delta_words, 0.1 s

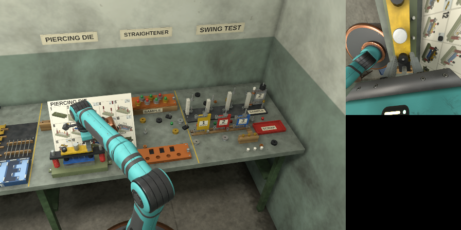R -370 1153 1050, 0 100 -1, -33 1 94, 34. Base. Camera 1300, 2 67 75, 100 -3 0

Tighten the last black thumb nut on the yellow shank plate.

R right 0 ccw 37 B500500500
